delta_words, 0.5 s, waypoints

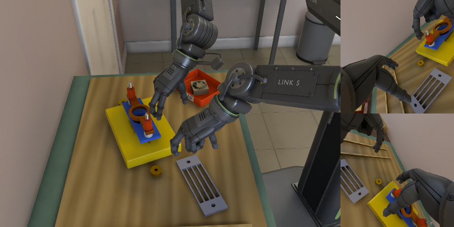R -14 579 677, 0 100 0, -80 0 -60, 77, tips 12 -6 105, 20 84 105, 5 84 106, -8 34 55, -18 33 50. L 41 579 537, 0 100 0, 99 0 15, 77, tips 12 6 105, 20 -84 105, 6 -84 106, -8 -34 56, -18 -33 50. Base. Camera 757, -2 66 75, 100 3 0

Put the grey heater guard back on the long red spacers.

R right 42 down 108 near 50 tipaway 0 close 1t500500500i500500500m500500500r500500500l499500499 L right 41 down 109 near 50 cw 1 close 1t500500500i500500500m500500500r500500500l499500499 B500500500
